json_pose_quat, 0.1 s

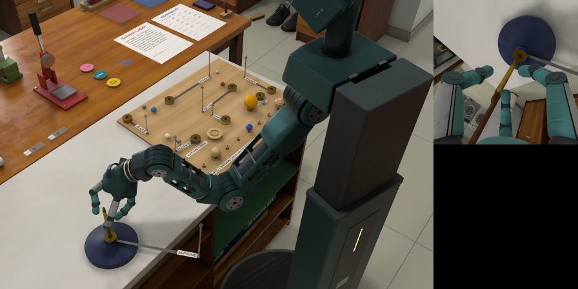R 243 522 134, 1 47 -88, -87 -42 -24, 49, tips 0 -32 152, 28 16 152, -29 16 153. Base. Camera -575 757 1167, 59 -42 -69, -57 -82 2
{"arm": {"position": [0.243, 0.522, 0.134], "rotation": [0.211, -0.836, 0.493, 0.116], "gripper": 0.049, "thumb": [0.000, -0.032, 0.152], "index": [0.028, 0.016, 0.152], "middle": [-0.029, 0.016, 0.153]}, "base": [0.000, 0.000, 0.000]}

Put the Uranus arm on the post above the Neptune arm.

{"arm": {"position": [0.249, 0.517, 0.186], "rotation": [0.209, -0.836, 0.493, 0.116], "thumb": [0.000, -0.032, 0.153], "index": [0.028, 0.017, 0.152], "middle": [-0.028, 0.016, 0.152]}}
